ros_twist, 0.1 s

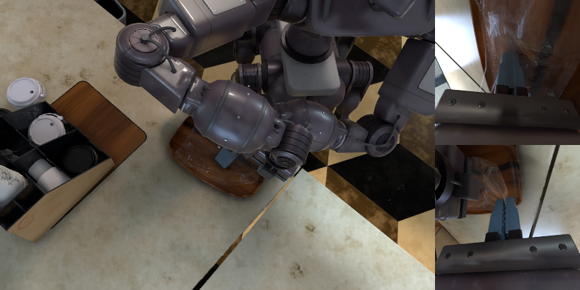R 596 -262 866, -9 -13 -99, 59 79 -16, 2. L 544 -356 783, 43 -54 -72, -46 56 -69, 0. Camera 901 -450 1760, -38 8 -92, 6 100 6

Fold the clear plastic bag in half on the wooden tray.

right_twist: {linear: {x: -0.081, y: -0.114, z: 0.081}, angular: {x: 0.32, y: -0.24, z: 0.00}}
right_gripper: {position: 0.000}
left_twist: {linear: {x: -0.001, y: -0.002, z: 0.000}, angular: {x: 0.00, y: 0.00, z: 0.00}}
left_gripper: {position: 0.000}
